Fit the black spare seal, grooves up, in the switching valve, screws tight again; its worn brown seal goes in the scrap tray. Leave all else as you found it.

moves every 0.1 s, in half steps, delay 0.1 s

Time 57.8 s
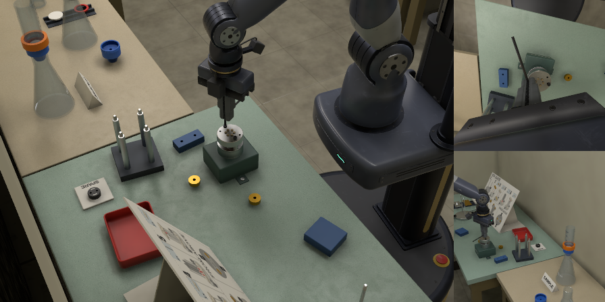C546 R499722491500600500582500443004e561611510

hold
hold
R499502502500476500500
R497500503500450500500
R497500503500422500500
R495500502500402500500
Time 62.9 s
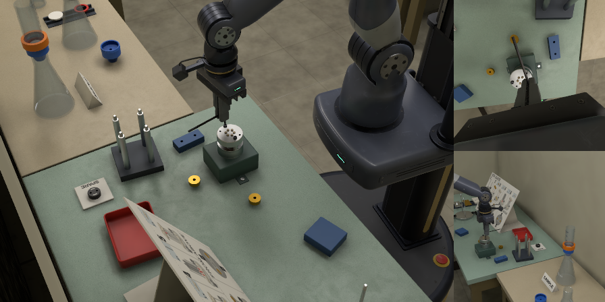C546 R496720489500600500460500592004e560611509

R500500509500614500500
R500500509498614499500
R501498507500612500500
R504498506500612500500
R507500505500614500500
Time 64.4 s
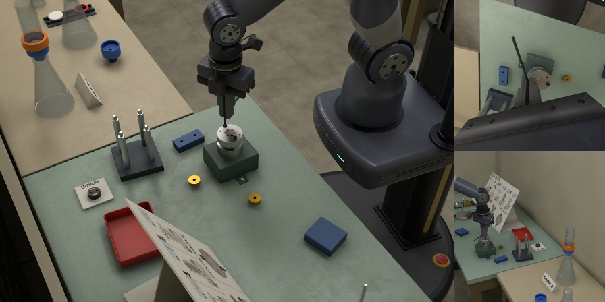C546 R498721491500600500584500446004e562611510

R502506501500508500500
hold
hold
R499500502500476500500
R498500504500450500500
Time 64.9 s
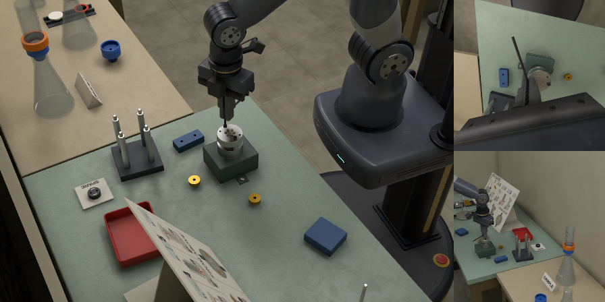C546 R499722491500600500583500445004e561611510

R497500503500424500500
R495500502502402501500
R495500502502394501500
R494500499500392500500
R494500499500392500500
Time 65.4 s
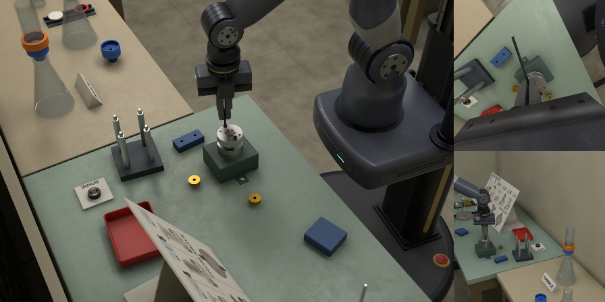C546 R497722491500600500594500535004e560611510

R495500498500394500500
R497500497500390500500
R497500497499392502500
R498500495499390502500
R500500496500392500500
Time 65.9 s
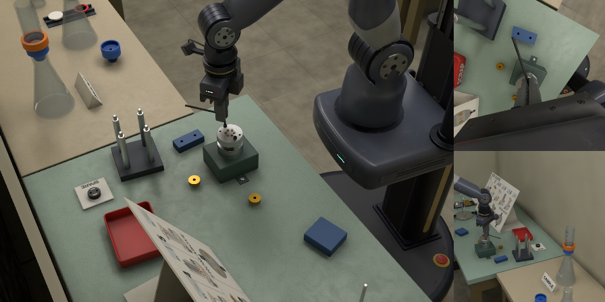C546 R496722490500600499529501596004e559612510

R502500495500392500500
R502500495500394500500
R504500495500390500500
R506500496500392500500
R506500496500392500500
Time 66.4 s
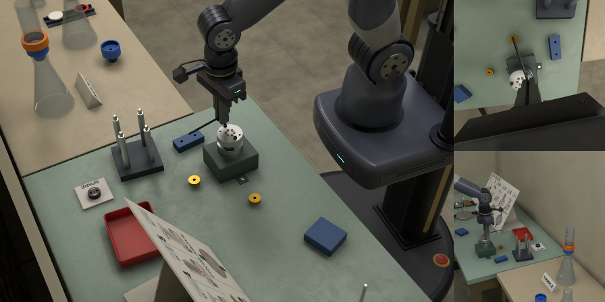C546 R496722488500600500426500567004e559612509

R507500499500392500500
R507500499500394500500
R508500501499392502500
R507500503499392502500
R507500503500392500500
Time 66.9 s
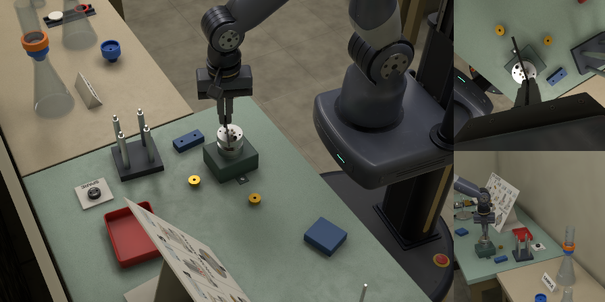C546 R498722488500600499402500481004e560611509

R507500505502392501500
R506500507502390501500
R504500506500392500500
R503500508500396500500
R501500507500412500500
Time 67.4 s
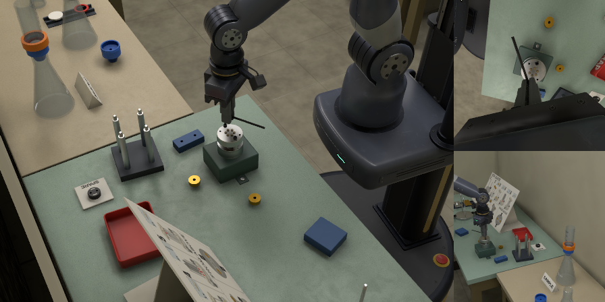C546 R499722489500600500464500407004e561611510

R502500505500438500500
R501500503500468500500
hold
R502500501500498500500
hold
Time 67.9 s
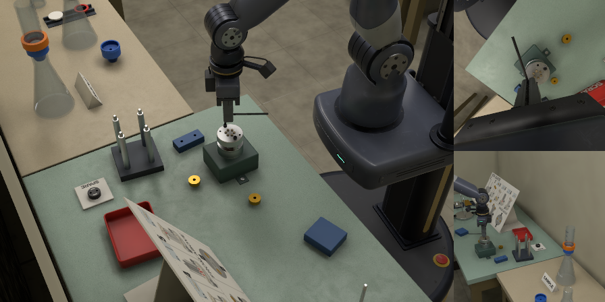C546 R499722490500600500503500400004e562611510

R502500501500502500500
R502494501500510500500
R500490500500520500500
R501488498500536500500
R499492497500554500500
R497496497500580500500
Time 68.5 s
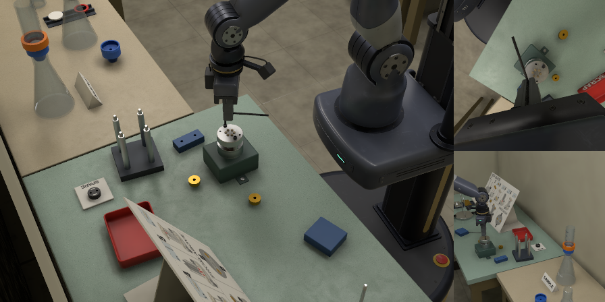C546 R500720489500600500482500402004e563611510

R496500494500602500500
R496500494500610500500
R495500498500614500500
R494500499498614499500
R494500499498616499500
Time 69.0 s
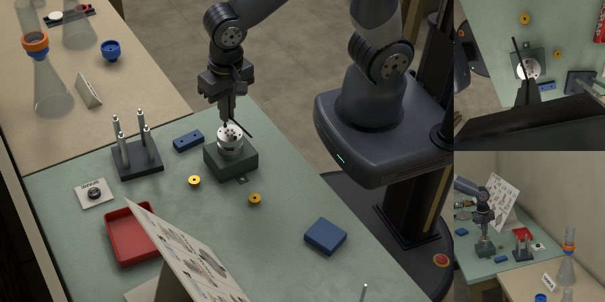C546 R498720488500600500408500461004e562611510

R495498502501612498500
R495498502501614498500
R494500504500614500500
R494500504500614500500
R496498505500614500500
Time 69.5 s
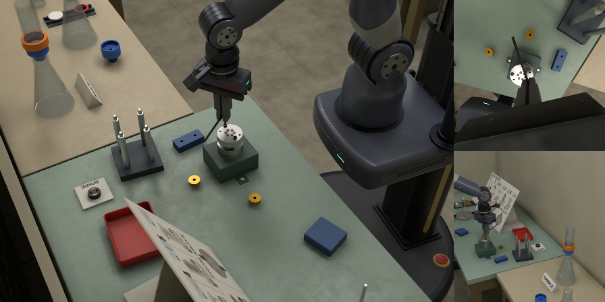C546 R497720488500600500416500554004e560611509

R497498507500610500500
R499500508498592499500
R500500504498570499500
R501502503500546500500
R501504503500526500500
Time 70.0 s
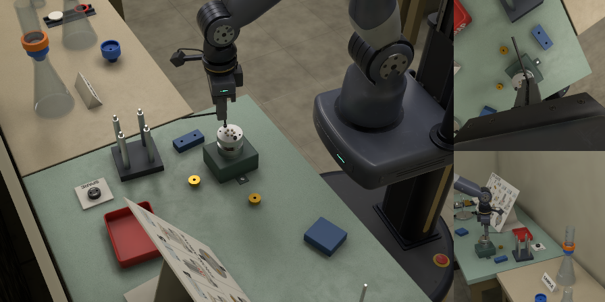C546 R496720489500600500495500600004e560611510

R501508503500516500500
R499510502500514500500
R499508502
hold
hold
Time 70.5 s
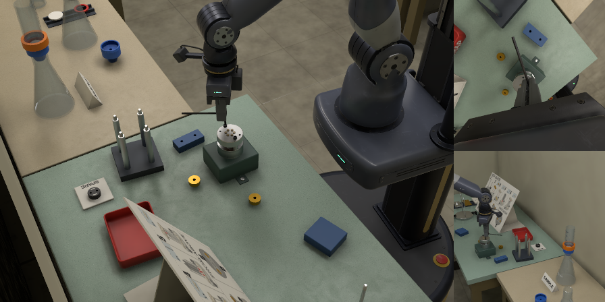C546 R496721490500600500508500600004e559612509

R500502500
R500498500
R500496500500496500500
R499494502500494500500
R499498502
R502502501
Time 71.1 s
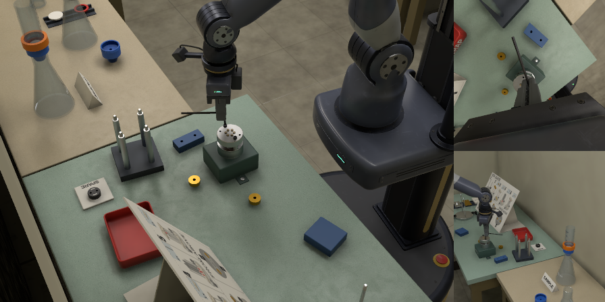C546 R496721490500600500506500600004e559612510

R502506501
R500508500
hold
hold
hold
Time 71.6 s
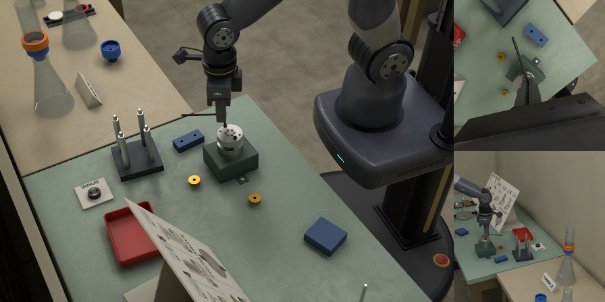C546 R496722490500600500506500600004e559612509

R502500501500478500500
R501500498500452500500
R502500496500428500500
R502500495500406500500
R504500495499400502500
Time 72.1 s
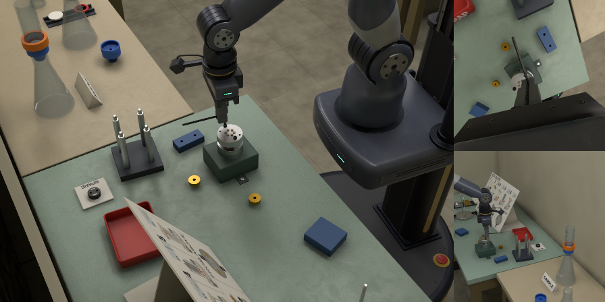C546 R496722489500600500464500593004e559612509

R506500496499398502500
R505500498500398500500
R507500499500394500500
R507500499500396500500
R506500501500396500500
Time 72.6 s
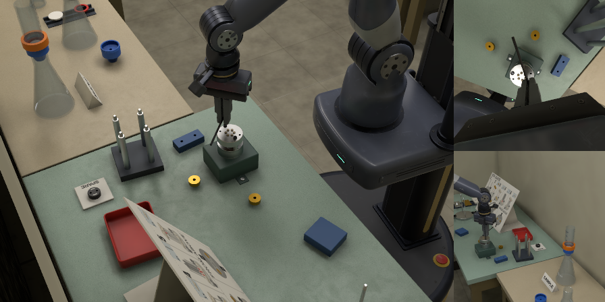C546 R497722488500600500401500512004e560611509

R507500503500398500500
R507500503499396502500
R507500505499394502500
R507500505502394501500
R504500506502396501500
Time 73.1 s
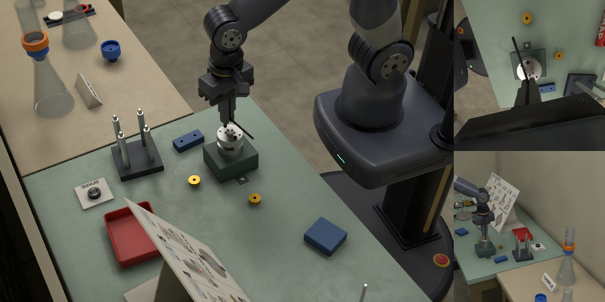C546 R499722488500600499428499431004e561611509

R503500508500400500500
R502500505500420500500
R500500504500440500500
R501494503
R501488503500496500500
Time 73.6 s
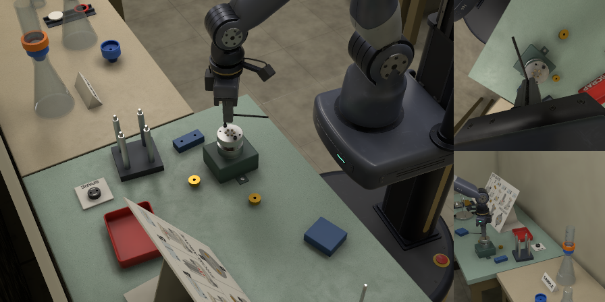C546 R499722489500600500494500400004e562611510

R500490500
R500496500500502500500
hold
hold
R500494500
R500488500
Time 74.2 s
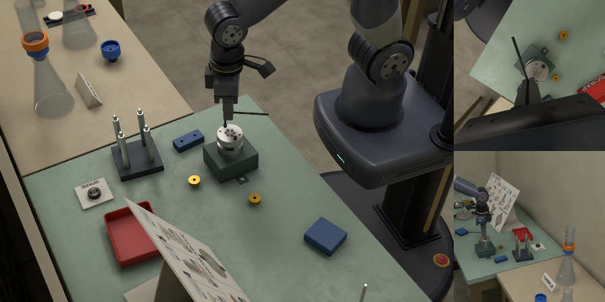C546 R499720490500600500493500400004e563611510

R500484500
R501482503500504500500
R503490512500526500500
R507498523500550500500
R510500533500572500500
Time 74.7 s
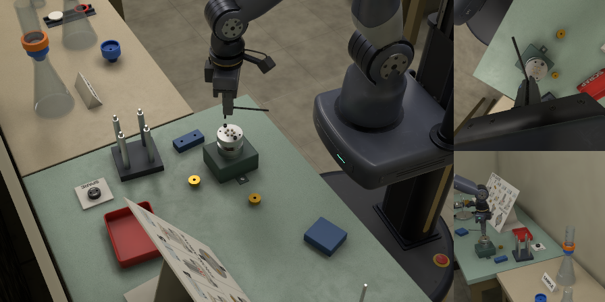C546 R500717490500600500484500401004e565610511

R511500540500590500500
R512508542501594498500
R511520540501590498500
R508544526500560500500
R502566510502528501500
